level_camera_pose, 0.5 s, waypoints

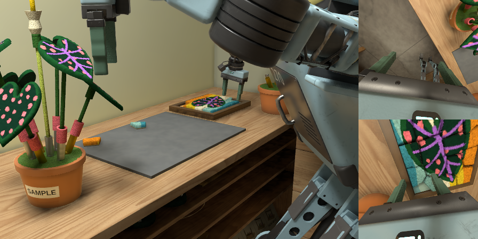R 225 405 1690, -11 99 9, -76 -14 63, 65. L -126 97 664, 0 100 1, -4 -1 100, 110. Base. Camera 470, 0 29 96, 100 2 0
R556601672489599509424486563065 L469524416500600501496499600110 B500500500

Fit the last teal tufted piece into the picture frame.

R518593645489599509424486563056
